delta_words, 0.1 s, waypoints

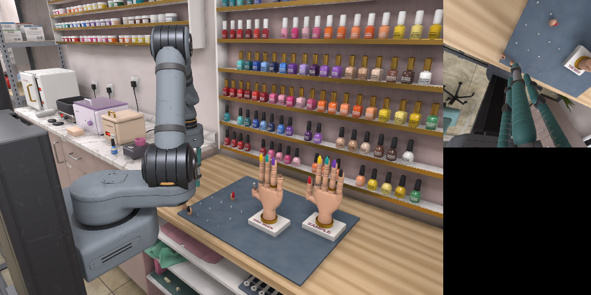R -114 484 939, 1 100 0, 88 -1 48, 31. Base. Camera 620, -1 36 93, 100 2 0

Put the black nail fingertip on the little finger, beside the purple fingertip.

R left 14 down 64 near 6 ccw 1 B500500500
